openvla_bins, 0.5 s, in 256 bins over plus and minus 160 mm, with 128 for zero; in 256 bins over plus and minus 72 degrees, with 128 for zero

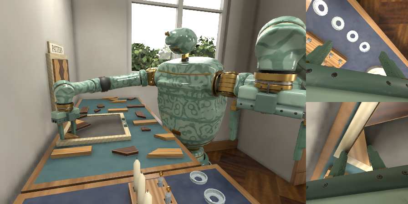R -398 153 797, -2 97 22, 49 -18 85, 48. L 238 89 371, -2 97 23, 72 17 -68, 110. Base. Camera 378, 3 -97 -23

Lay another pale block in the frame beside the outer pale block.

128 126 127 128 128 128 146 128 128 128 128 128 128 255 128 128 128
